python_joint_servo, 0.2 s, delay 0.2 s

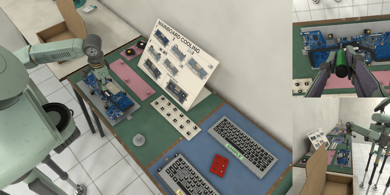R joints -99 101 67 132 66 99 147, 504 161 144, 0 0 -100, 9 100 0, 20. Torso joints 616. Base. Camera 227 -493 974, 38 45 -81, 76 -65 0
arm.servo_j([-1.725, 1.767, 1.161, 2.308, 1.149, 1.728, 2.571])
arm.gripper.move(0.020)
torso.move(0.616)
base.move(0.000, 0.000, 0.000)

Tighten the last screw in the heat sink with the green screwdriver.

arm.servo_j([-1.724, 1.773, 1.148, 2.301, 1.135, 1.736, 2.564])
arm.gripper.move(0.000)
